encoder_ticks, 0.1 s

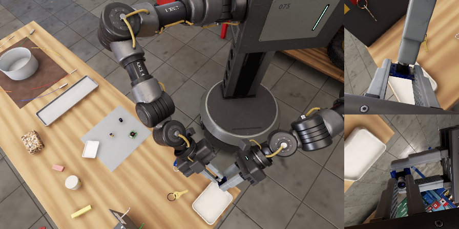R joints -58 124 33 101 -6 19 130, 606 -321 142, 44 63 -64, -38 78 50, 13. L joints 74 -14 -77 57 -32 -16 -149, 621 -300 121, 38 -78 -50, -81 -2 -59, 31. Torso joints 574. Camera 759 -419 819, -49 -4 -87, 4 100 -6
1389,3454,2424,3199,1976,2266,3526,13,2893,1884,1171,2692,1686,1865,350,31,574

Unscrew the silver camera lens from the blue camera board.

1411,3475,2371,3203,2021,2261,3210,9,2893,1885,1170,2694,1686,1865,350,21,574
